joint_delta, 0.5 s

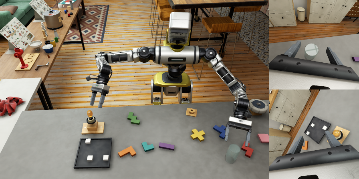R joints 56 84 -39 106 -117 71 68, 501 -484 247, 69 -22 -69, -59 -73 -35, 75. L joints 44 39 -25 88 -132 57 3, 650 275 148, 80 -25 -54, -30 -96 0, 88. Torso joints 408. Base. Camera 1375 -178 1088, -77 -7 -64, -7 100 -3

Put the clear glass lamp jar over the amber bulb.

R471541482568413399318504 L489497498495494486499500 B500500500
